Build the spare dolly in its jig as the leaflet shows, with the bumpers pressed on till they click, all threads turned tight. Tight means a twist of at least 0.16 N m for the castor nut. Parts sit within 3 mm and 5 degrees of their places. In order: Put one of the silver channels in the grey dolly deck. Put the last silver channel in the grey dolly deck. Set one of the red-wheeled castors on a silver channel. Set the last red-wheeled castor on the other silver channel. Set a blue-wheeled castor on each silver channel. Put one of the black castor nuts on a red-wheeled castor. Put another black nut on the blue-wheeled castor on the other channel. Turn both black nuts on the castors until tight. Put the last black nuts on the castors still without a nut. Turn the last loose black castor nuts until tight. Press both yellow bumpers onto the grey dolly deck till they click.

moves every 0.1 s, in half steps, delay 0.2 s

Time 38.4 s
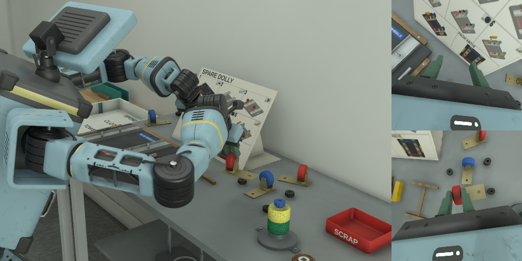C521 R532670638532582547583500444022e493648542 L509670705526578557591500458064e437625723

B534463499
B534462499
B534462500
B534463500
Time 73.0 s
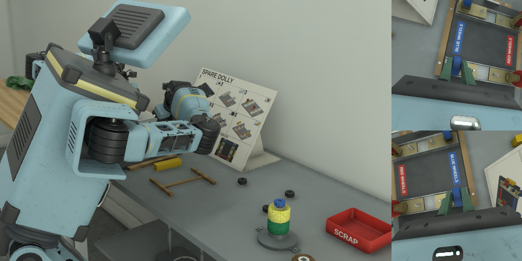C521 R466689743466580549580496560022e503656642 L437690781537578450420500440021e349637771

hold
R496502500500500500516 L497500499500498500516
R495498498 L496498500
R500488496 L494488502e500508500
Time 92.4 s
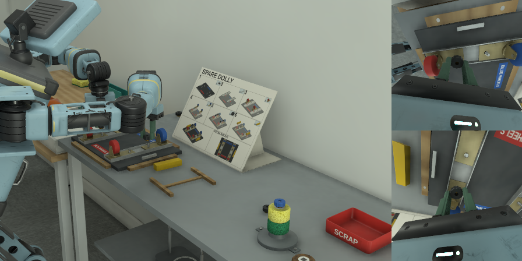C521 R456694731500600501409500542028e449645655 L408695761500600500597500525026e353633816

R505516507 L504516494e509500496
R503516503 L503514497
R500514500 L502512499499500498500
R499512498 L500512500
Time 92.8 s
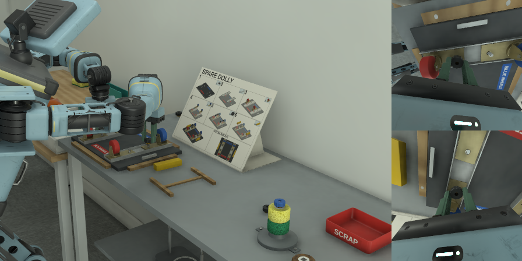C521 R457697733500600500409500542028e448647656 L409699760500600500597500526026e355633816

R499510498 L501512502
R499506498 L501508502
hold
hold
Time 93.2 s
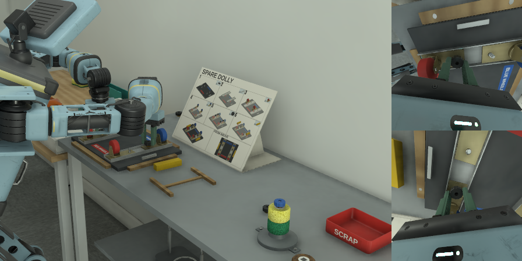C521 R456699732501600501409500542028e448648656 L408700760500600500597500525026e355634816

R499504498498526501500 L500508500500526500500
R499504498498556501500 L500508500500556500500
R499504498498582501500 L498508501500584500500e500500500
R499504498497602499500 L498506501500604500500e500498500
R499504498497612499500 L499506503500612500500
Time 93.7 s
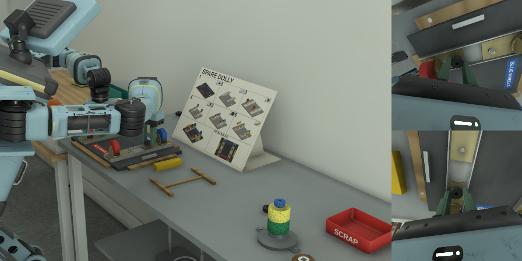C521 R457699732501600501424500565028e448648656 L408700760500600500600500498026e355634816

R499504498497614499500 L499506503500614500500e498500501
R499504498497616499500 L501506502500616500500
R497504499497616499500 L501506502498616501500
R498504501497614499500 L501506502497616499500e496500501
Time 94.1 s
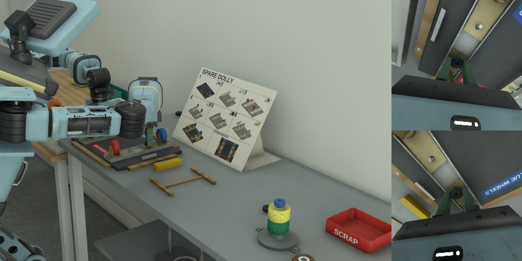C521 R457699732501600500497500600028e448650655 L408700761500600500566500425026e354634816

R498504501497614499500 L501506502497616499500
R498504501497614499500 L503506501498616501500
R499504503498614501500e495518504 L503506501498614501500e499500498
R499504503500616500500 L503506501497614499500
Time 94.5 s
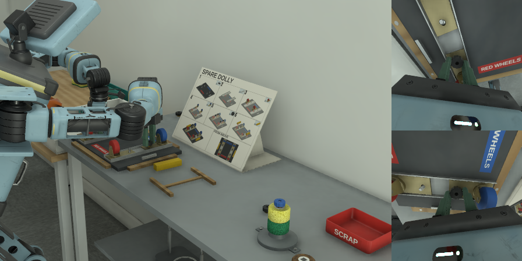C521 R457699731501600500573500568028e448651656 L407700761500600500486500401026e354634816

R499504503500616500500 L503506501498616501500
R500504504499614498500 L503506501498616501500e500498500
R501504504499614498500 L504504499498616501500
R501504504499614498500 L504504499498616501500
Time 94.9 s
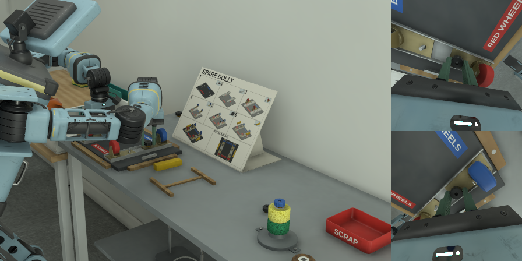C521 R456699731500600500599500489028e447654656 L408700762500600501416500446026e354634816

R501504504499616498500 L504504499498616501500e504500499
R501504504499616498500 L503504497498616501500
R503502503499614498500 L501504497498614501500
R503502503499614498500 L501504497498614501500e502498499
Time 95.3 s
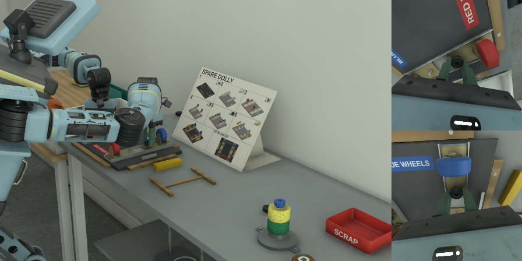C521 R456699731499600500557500418028e446657656 L408700762500600501404500528026e354633816

R503502503497616497500 L501504497498616501500
R505502502497616497500e490520508 L501504497498616501500
R504502500497614499500 L501504497500616500500
R504502500497614499500 L499504496500616500500e502498499
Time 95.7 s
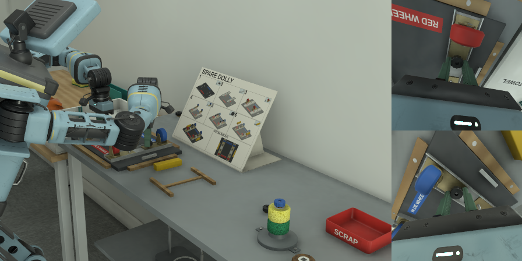C521 R456699732499600501476500403028e445661657 L409700761500600500458500591026e355633816

R504502500497612499500 L499504498501612502500
R504502500497594499500 L499502498501594502500
R504502499497570499512 L499502498500570500513
R504502499498540501500 L500502500500538500500
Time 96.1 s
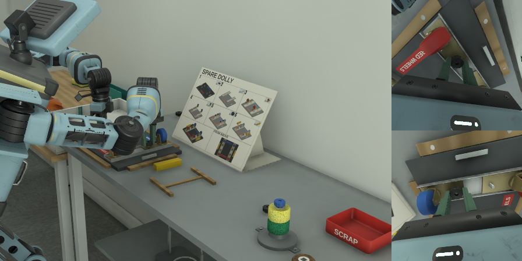C521 R456699732500600501413500451028e443664658 L409700761500600500539499592026e355633816

R500502500498514501500 L500502500
L498500501501502502500
hold
L500500500
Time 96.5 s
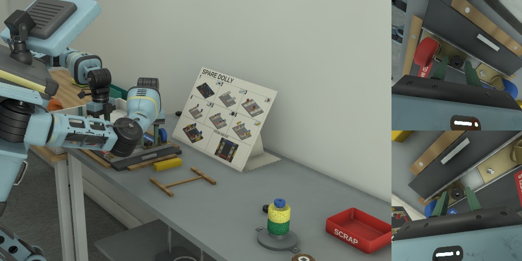C521 R456700732500600501403500475040e443665659 L409701761501600500560499580039e355634816

hold
hold
R500500500500468500500 L500500500500468500500e500494500
R500500500501432502500e512474491 L500500500500432500500
R500500500501406502500e520454486 L500500500500406500500
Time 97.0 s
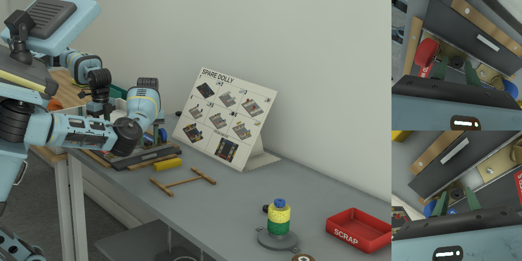C521 R456700732500600500406500465040e443664659 L409701761500600501552500585039e355633816

R502498499503390501500 L498500501500390500500
R499500498501384502500 L498500501500384500500
R499498498501382502500 L498498501500382500500e496496501
R502498499503382501500 L498500501500380500500
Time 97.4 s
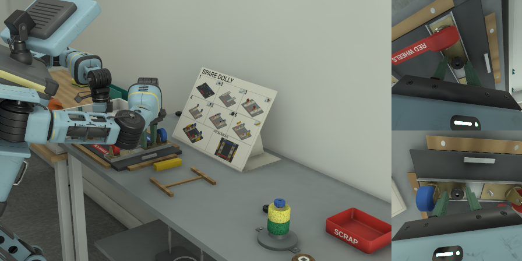C521 R456699732499600500458500409040e446657657 L409701761500600500477500597039e355634816

R502498499503382501500 L500500500500380500500
R500500500501380502500 L500500500500382500500
R500500500501380502500 L499500503500382500500e501498497
R500500500501382502500 L498500501501382502500
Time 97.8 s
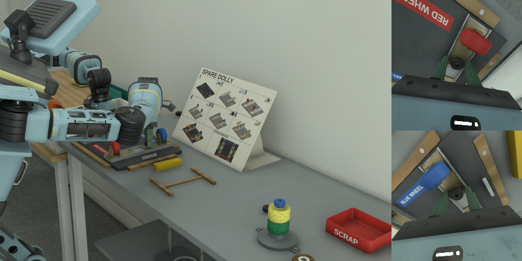C521 R456699732499600500544500410040e447654656 L408700761500600500410500543039e355634816

R500500500503382501500 L500500500500382500500
R500498500503384501500 L500500500500384500500e501500497
R500500500501386502500 L500500500500386500500
R500500500501386502500 L500500500500386500500
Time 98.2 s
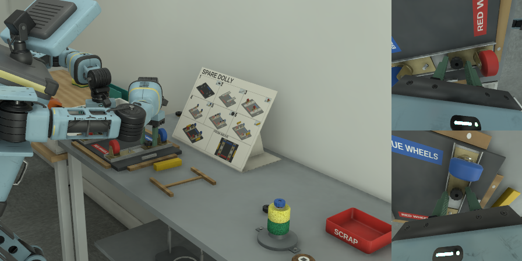C521 R456699732500600499597500477040e448651656 L408701761500600500409499458039e354634816

R500502500501386502500 L500502500501386502500e499500503
R500500500503386501500 L500500500501386502500
R500500500503388501500 L500498500502388499500
R500498500500388500500 L500498500502388499500e498498501
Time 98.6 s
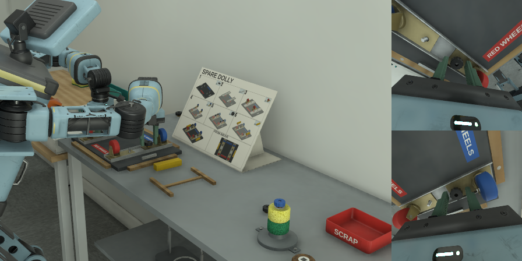C521 R456699732500600500581500559040e448650656 L408701761499600499473499404039e354634816

R500502500500388500500 L500502500500386500500
R501500502501386502500 L500502500500386500500e500498500
R500500500501386502500 L500502500500388500500
R500498500501388502500 L500498500500388500500
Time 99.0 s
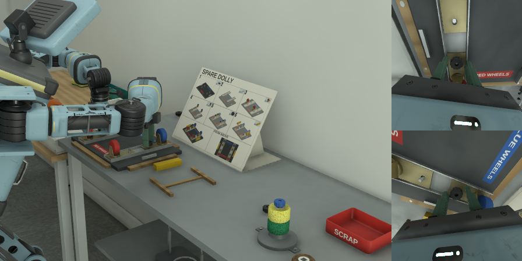C521 R456699732501600500509500600040e448648656 L408701761500600500554500416039e354634816

R500500500501388502500 L500500500501386502500e502498499
R500502500501394502500 L500500500501394502500
R500500500501408502500 L502500499500408500500
R502502499500434500460 L500502500500434500460
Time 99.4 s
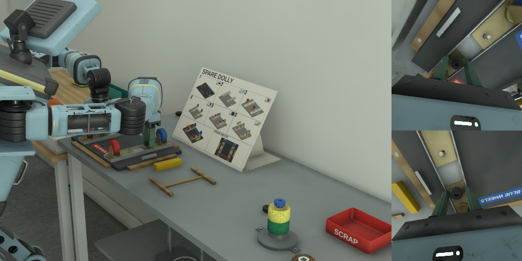C521 R456699732500600501433500574040e448646655 L408700761500600500599500483039e354634816

R500500500500470500500 L500500500500470500500
R500500500500508500500 L500500500500508500500
R500500500500544500500 L500500500500544500500e500494500
R500500500499574498500 L500500500500574500500
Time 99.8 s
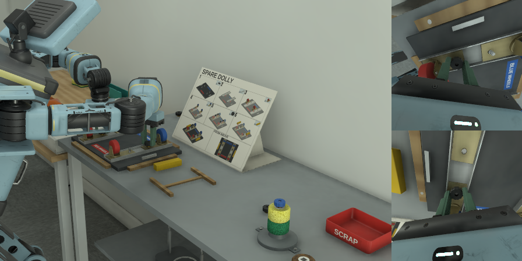C521 R456699732500600501416500555027e448646655 L408701761500600500600500509028e354635816

R500500500499596498500 L500500500500596500500
R500500500499608498500 L500500500500608500500e502498499
R500500500499612498500 L500500500500612500500
R500500500497612499500 L500500500500612500500
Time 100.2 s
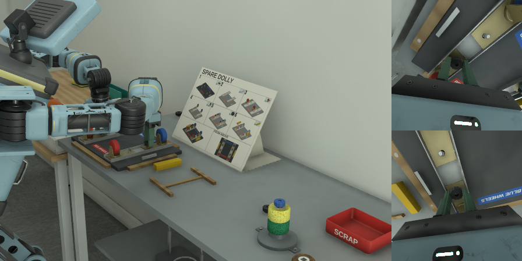C521 R456699732500600501468500595027e448647655 L408701761500600500584500445027e354634816

R498500501497612499500 L500500500498614501500e500496500
R498500501497614497500 L500500500498614501500
R498500501497614497500 L500500500499614498500
R499500503497612499500 L500500500497612499500e501498497
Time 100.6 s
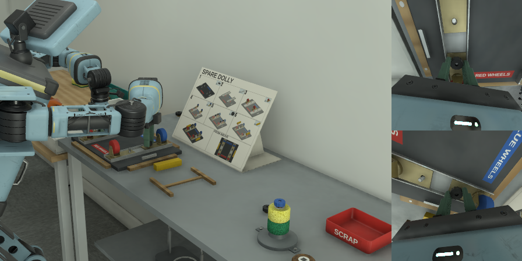C521 R456699732500600500550499586027e448648655 L408701761500600500514500401027e355634816

R499500503497612499500e495512504 L500500500498612501500
R499500503497614499500 L500500500498614501500
R499500503497614499500 L500500500498614501500e500498500
R501500504499614498500 L500500500498614501500
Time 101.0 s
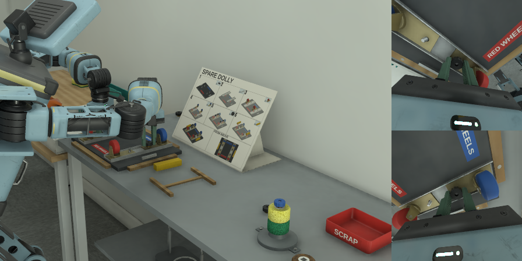C521 R456699731500600499598500519027e448651656 L408701761500600500435500424027e354634816

R501500504499614498500 L500500500498614501500
R501500504499618498500 L500500500498616501500e500496500
R501500504499618498500 L500500500500618500500
R503500503499618498500 L500500500500620500500
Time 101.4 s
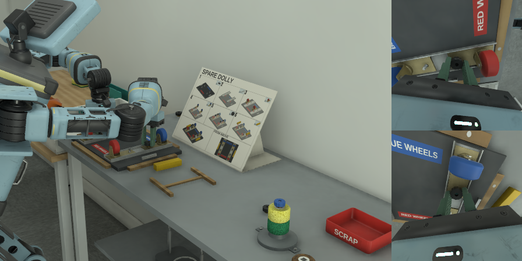C521 R456699732499600500578500438027e447652656 L408701761500600500400500500027e354633816

R503500503497620497500 L500500500500620500500
R503500503497620497500 L500500500500618500500e500496500
R503500501497616497500 L500500500500616500500
R504500500497614497500 L500500500500616500500
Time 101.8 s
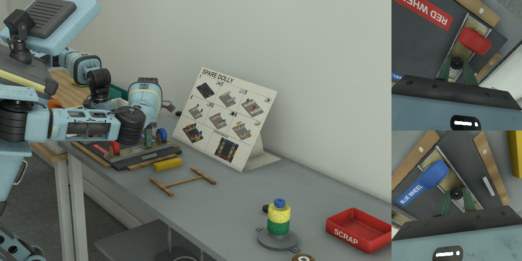C521 R456700732499600501500501400027e447655656 L408701761500600500438500578027e355634816

R504500500497614497500 L500500500500614500500e500496500
R504500500497614497500 L500500500500612500500
R504500499495604498500 L500500500500604500500
R504500499496590500514 L500500500500590500513
